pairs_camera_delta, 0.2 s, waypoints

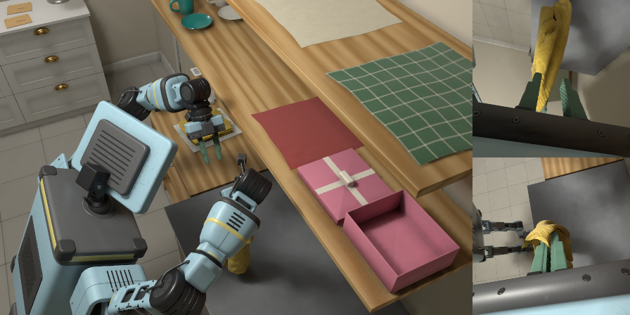R -3 114 1302, -22 21 95, 91 -31 28, 3. L -71 0 1396, 24 95 20, 92 -29 27, 30. Base. Camera 1449, -2 -71 -71

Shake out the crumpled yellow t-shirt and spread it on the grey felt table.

R: position x=+0 y=+0 z=+0 rotation rx=+0.0 ry=-0.1 rz=+0.0 grip=-2 | L: position x=-4 y=-9 z=-2 rotation rx=+0.1 ry=-0.1 rz=+0.0 grip=+10
